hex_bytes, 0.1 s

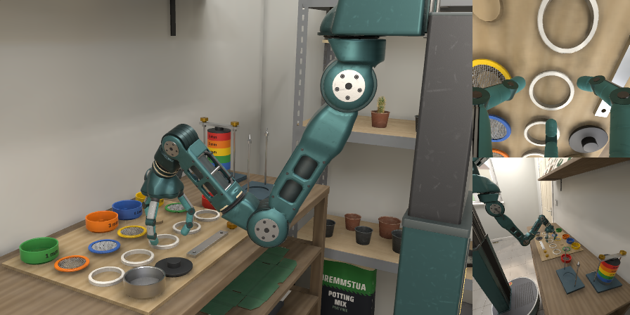R -167 469 1106, 0 100 -1, 69 -1 -73, 82, tips 0 -49 152, 42 24 152, -43 25 152. Base. Camera 509, 0 25 97, 100 -2 0

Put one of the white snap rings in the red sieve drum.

8027FA838800800800725800800800800800800800800800800800800
